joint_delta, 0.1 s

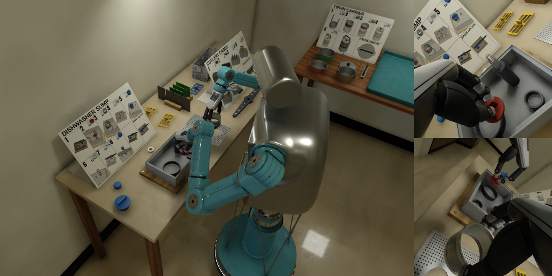R joints 13 51 -3 130 78 -84 -28, 360 -240 132, 0 0 -100, 39 92 0, 65, tips 15 2 125, 24 83 125, 6 83 126. L joints 45 11 -56 120 13 -104 47, 425 0 129, 0 1 -100, -96 29 0, 1, tips 16 -39 124, 24 -56 125, 6 -55 125. Torso joints 307. Base. Camera 82 958 1241, 17 -68 -71, -96 -28 4

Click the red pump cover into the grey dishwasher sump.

R499500500500500500500485t500513501i499493500m500495499 L535463424445489521577499t501488496i498506498m499507497 B500500500
